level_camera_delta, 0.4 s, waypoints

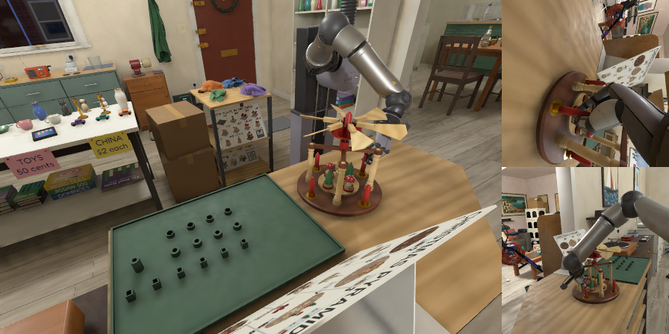R 332 411 634, -52 84 13, -16 5 -99, 4, tips 13 26 105, 14 48 106, 5 37 58, -8 35 51. Base. Camera 485, -4 54 84, 100 7 0

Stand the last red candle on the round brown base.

R500511500500500500496t500505499i501494498m500500500r500500500
